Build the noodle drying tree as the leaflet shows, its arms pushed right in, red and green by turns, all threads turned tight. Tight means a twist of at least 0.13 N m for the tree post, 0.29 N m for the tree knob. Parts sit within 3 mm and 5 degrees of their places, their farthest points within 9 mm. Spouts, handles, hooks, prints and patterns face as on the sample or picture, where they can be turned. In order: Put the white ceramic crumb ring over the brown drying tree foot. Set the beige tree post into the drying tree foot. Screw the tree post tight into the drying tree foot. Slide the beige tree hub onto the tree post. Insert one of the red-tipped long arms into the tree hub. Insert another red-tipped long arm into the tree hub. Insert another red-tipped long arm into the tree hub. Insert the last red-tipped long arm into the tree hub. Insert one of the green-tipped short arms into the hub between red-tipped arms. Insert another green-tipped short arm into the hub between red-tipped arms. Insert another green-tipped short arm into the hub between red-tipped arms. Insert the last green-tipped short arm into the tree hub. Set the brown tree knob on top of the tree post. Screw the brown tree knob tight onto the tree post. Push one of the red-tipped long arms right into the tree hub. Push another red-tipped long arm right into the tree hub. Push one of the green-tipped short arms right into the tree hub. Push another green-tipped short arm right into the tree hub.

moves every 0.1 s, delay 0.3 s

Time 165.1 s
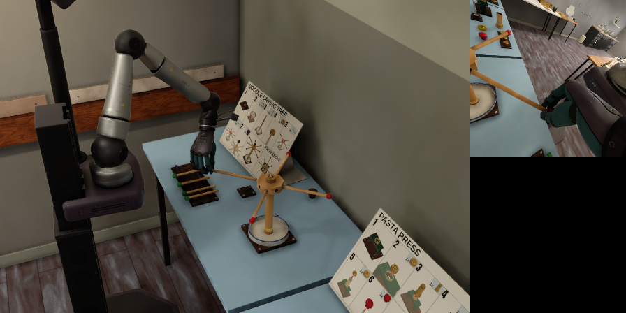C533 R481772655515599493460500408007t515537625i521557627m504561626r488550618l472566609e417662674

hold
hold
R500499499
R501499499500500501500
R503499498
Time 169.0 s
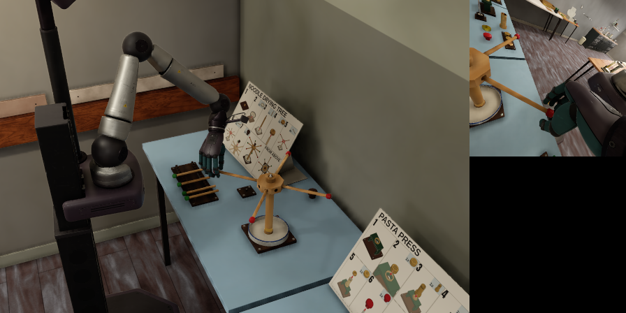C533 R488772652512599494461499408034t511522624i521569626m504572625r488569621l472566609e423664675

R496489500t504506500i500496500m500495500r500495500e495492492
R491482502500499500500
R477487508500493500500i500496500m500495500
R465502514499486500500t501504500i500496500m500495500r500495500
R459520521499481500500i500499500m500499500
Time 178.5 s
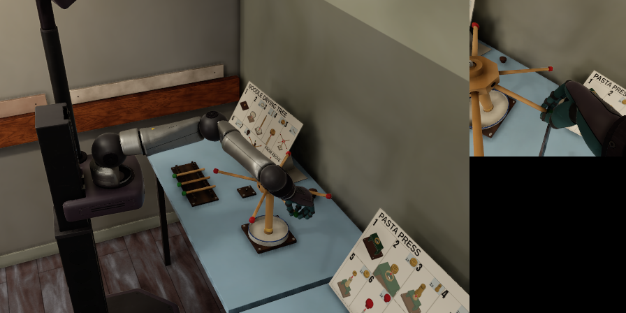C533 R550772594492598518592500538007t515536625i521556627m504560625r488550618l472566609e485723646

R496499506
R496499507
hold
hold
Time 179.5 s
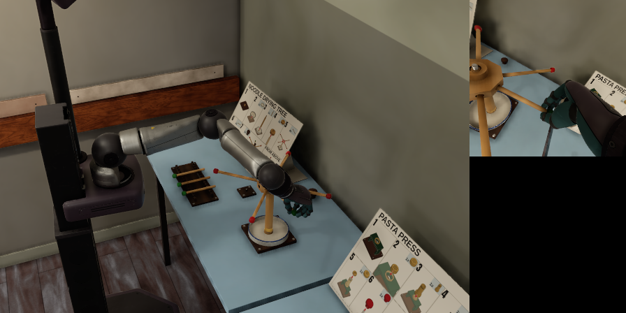C533 R549772597492598519592500538007t515536625i521556627m504560625r488550618l472566609e484722649

R492500517
R494500512
hold
R498499502
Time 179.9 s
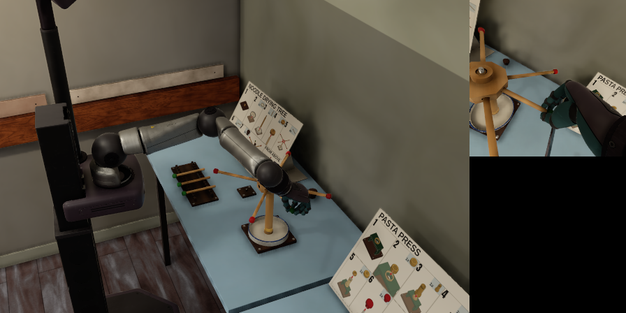C533 R547772600492598519592500538007t514536625i521556627m504560625r488550618l472566609e483722651

R499499501
R500499499
R500500498
hold
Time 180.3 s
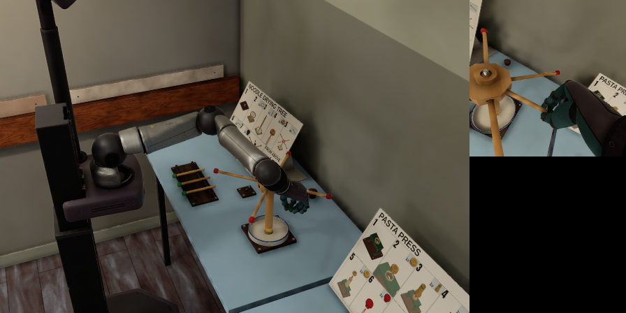C533 R547772601492598518593500538007t514536625i521556627m504560625r488550618l472566609e482722654

hold
R499499499
hold
hold
hold
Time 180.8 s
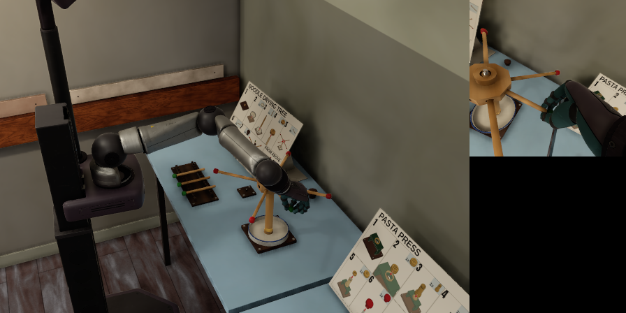C533 R547772601492598519592500538007t514536625i521556627m504560625r488550618l472566609e482722653

Rt497491500i500506501m500507500r500510503
Rt497489499i499506500m500506499r501508502
Rt498490499m501506499r501508501
Rt498487499i499506500m500507499r500507501
Rt499493500i500506500m500508501r500508501
Rt499497500i501506500r499509501
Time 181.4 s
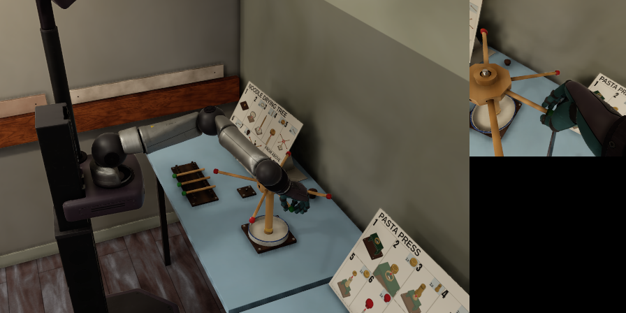C533 R547772601492598519592500538021t512527624i520561627m504565625r488558620l472566609e482722653

Rt499501500i501506500m500503501r499508501
Rt500502500i501506500r499508501
Ri500504499
Rt500501500r500503500
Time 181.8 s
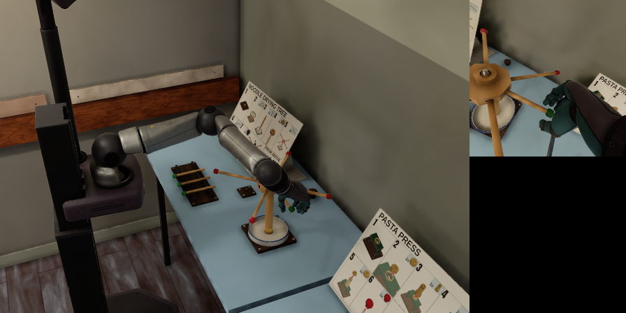C533 R547772601492598519592500538034t511521624i520567627m504572625r488566621l472566609e482722653

Ri500500499
hold
hold
R499489496t504506500i500494500m500495500r500495500
R497478495500501500500
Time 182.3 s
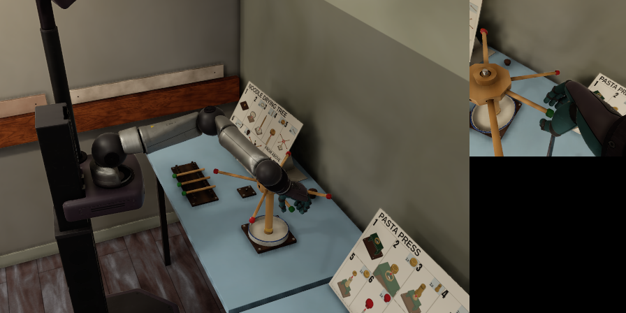C533 R547772601492598519592500538034t511523624i521571626m504573625r487573622l472566609e482722653

R484470503500507500500i500494500m500495500r500495500e492487516
R467471516499513499500t501504500i500496500m500495500r500495500e483487539
R452477528499519499500t501503499i500497499m500499499e472491561
R445484533499521499500t501511497i500493498m500497499e465494567
R442494532499523500500t501502500i500498500m500499500e460500566
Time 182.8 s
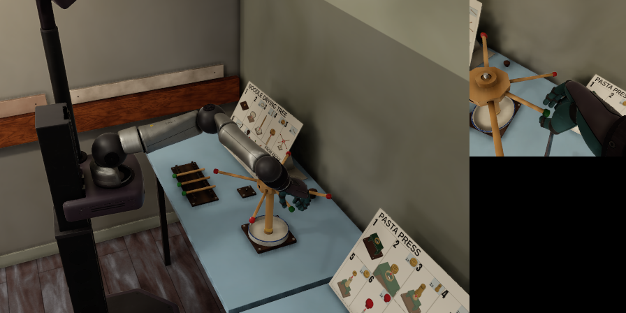C533 R545765601493598519594500534023t514528624i521565626m504567625r487568622l472566609e480718657

R442502530499523500500t501507498i500496499m500497499e456506564
R442512528498523500500t501511497i500494498m500496499e452514561
R443519527498523500500t499496501i500503500m500499500e448521558
R444526527498523500500m500501501e441527557
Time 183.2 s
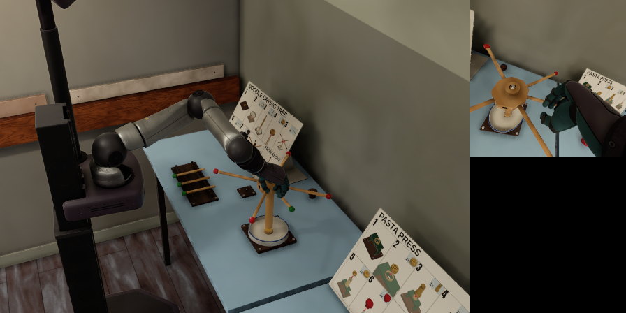C533 R527761611499598519599499510013t515535623i521560625m504565625r487564622l472566609e468717680

R446531527499523500500t499489503i500507502e436533552
R448535528499522500500
R451537528499522500500
R453538529498521500500e406536535
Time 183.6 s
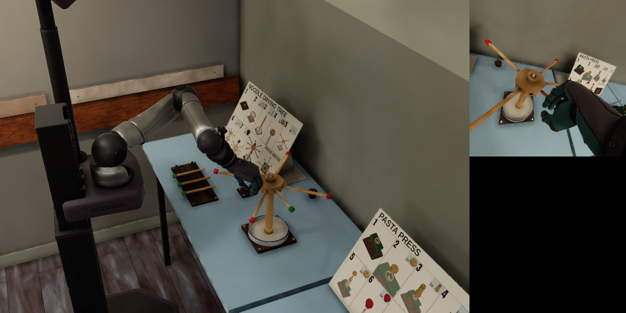C533 R510766620504599517599499486012t515535623i521561624m504563625r487564622l472566609e454722695

R455539531498521500500e394534527
R457539533498521500500
R461537535499520500500e389495506
R469527529499515500500e412479499
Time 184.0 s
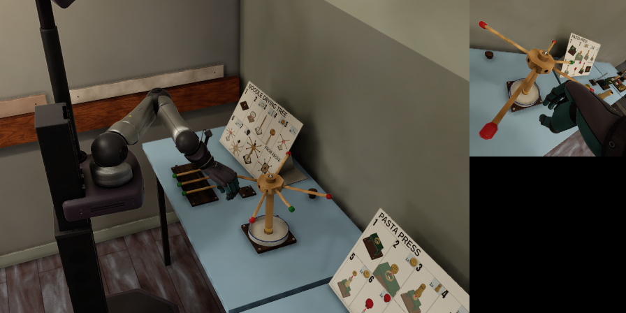C533 R492780631509599513591498458019t515530624i521564625m504564625r487564622l472566609e418737713

R479519522499511500500e445455494
R486513515499508500500e475426491
R489512514500506500500e500397484
R489511514500506500500e516388474
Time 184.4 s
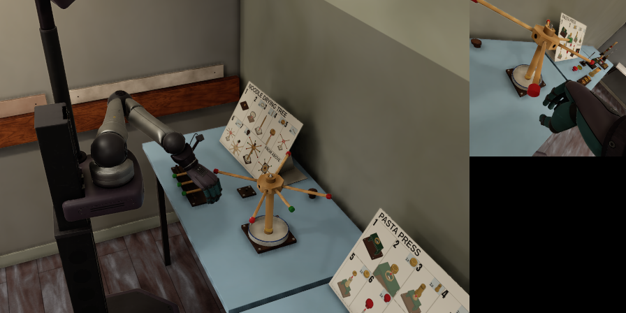C533 R479792642511599510579497439019t515530624i521564625m504564625r487564622l472566609e386733713

R489511514499506500500e527397466
R488512518499507500500e540403455
R486513524499508499500e550415450
R484514529499509499500e546437456
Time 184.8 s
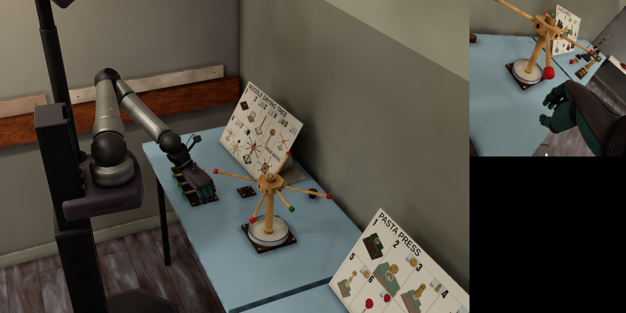C533 R475796647512599508574497433019t515530624i521564625m504564625r487564622l472566609e389699707

R481515534499511499500e532465472
R476518542499514500500e516489489
R473520550499516500500e502504503
R471521555499517501500e491514512
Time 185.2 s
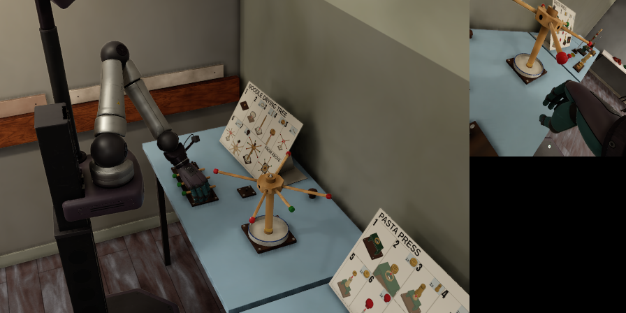C533 R471800654513599506569495427019t515530624i521564625m504564625r487564622l472566609e401678695

R471520557499517501500e483520517
R471518557499517501500e485521517
R475517552500514501500
R483520536500510500500
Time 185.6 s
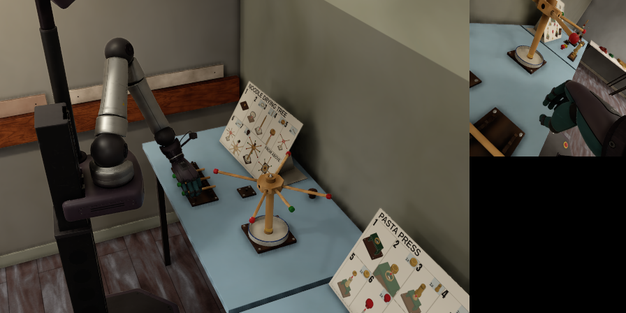C533 R463807670515599502555494417019t515530624i521564625m504564625r487564622l472566609e403677693

R491521519
R496515506500502500500
hold
hold
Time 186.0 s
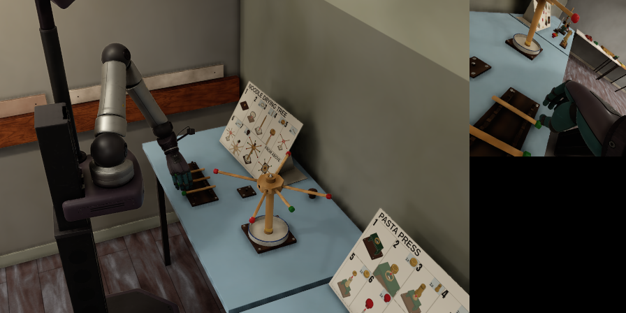C533 R454814689515599499539493408019t515530624i521564625m504564625r487564622l472566609e399686700

hold
hold
hold
R501499499
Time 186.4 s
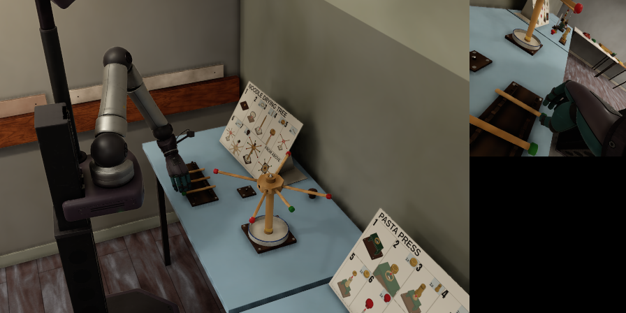C533 R454817690515599499538493408019t515530624i521564625m504564625r487564622l472566609e399688701

hold
hold
R500500498
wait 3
R499508500500501500500e497510506
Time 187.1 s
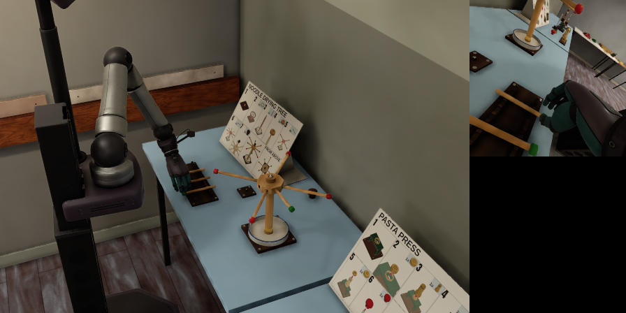C533 R454817690515599499538493408019t515530624i521564625m504564625r487564622l472566609e400688701

R499517500500502500500e494519511
R499522500500502500500e495524513
R499520500e498520511
Re500512506
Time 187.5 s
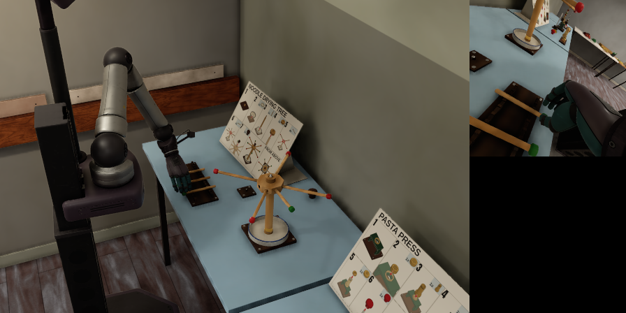C533 R454818690515599498538493408019t515530624i521564625m504564625r487564622l472566609e399688702

R499506499
hold
hold
R500499499
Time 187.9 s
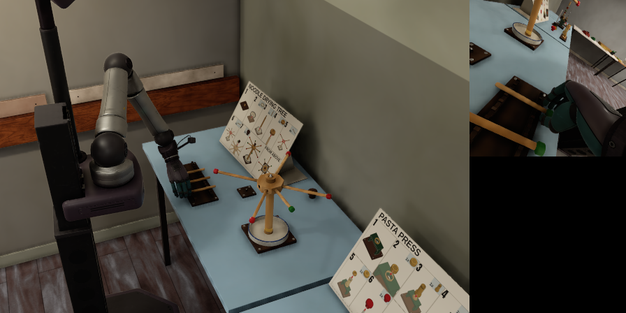C533 R454824690515599498536493407019t515530624i521564625m504564625r487564622l472566609e398695706

hold
Rt501509500i500494500m500496500r500491498
hold
Rr500491498
Rt500506500i500494500m500497500r501492498
Rt500510498i500494499m500494499
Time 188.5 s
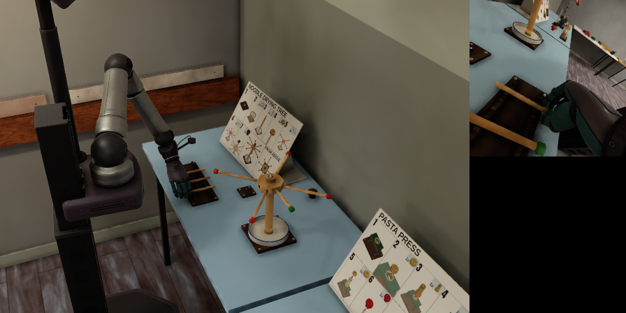C533 R454825690515599498536493407011t516535625i521560626m504562625r487558620l472566609e398696706

Rt500513497i500494499m500492498
Rt500516495i500494499m500491497
Rt500518494m501490496
Rt499517494m501489495
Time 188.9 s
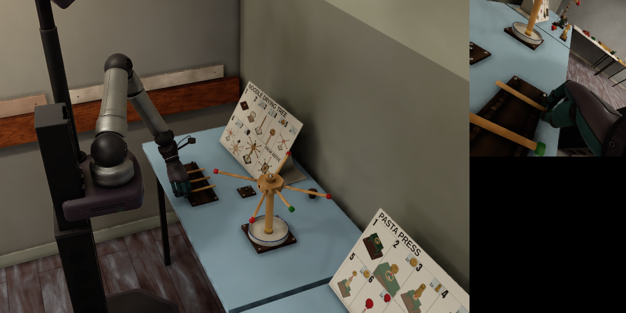C533 R454825690515599498536493407008t516536625i521557626m504561626r488550618l472566609e398696706

hold
hold
R500488498
R502477494
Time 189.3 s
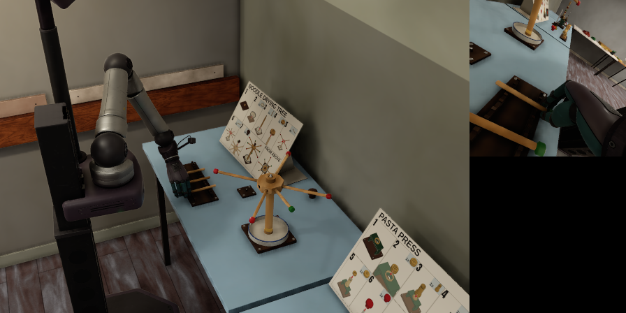C533 R454825690515599498536493407007t515537625i522558627m504561627r488550618l472566609e398696706

R509467479
R516465463501500500500
R522464450
R524465445502500500500
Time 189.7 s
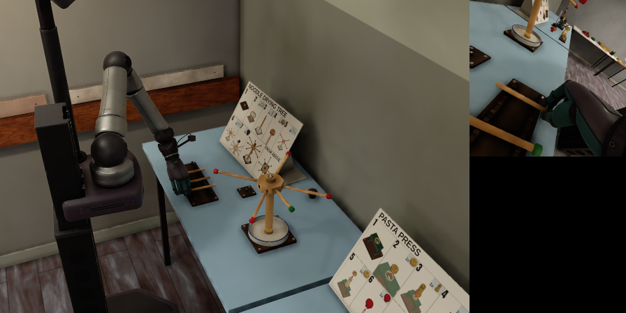C533 R455819688515599498536493407007t515537625i522558627m504561626r488550618l472566609e398690703

R525466443
R524467443501499500500
R524467443501499500500e517472475
R524467443501499500500
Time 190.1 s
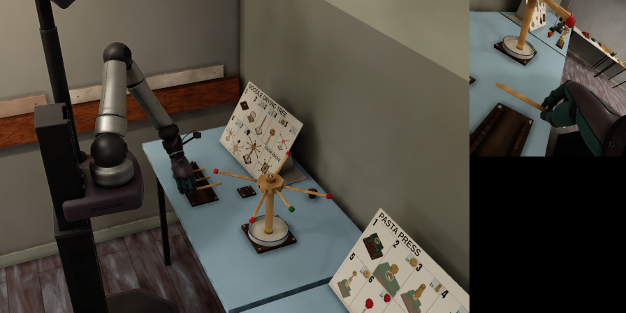C533 R463807671514599500536495407007t515537625i522558627m504561626r488550618l472566609e402679695

R525467443
R525467443501499500500
R525466444
R526465444501499500500
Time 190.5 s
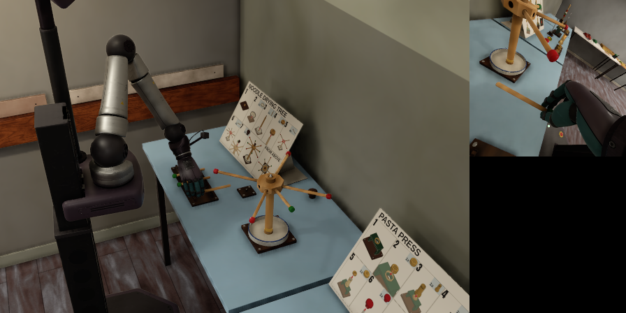C533 R471796652514599502538496407007t515537625i522558627m504561626r488550618l472566609e408670686

R526463446501499500500
R526462447502499500500e511472450
R525461449e506473446
R524464453
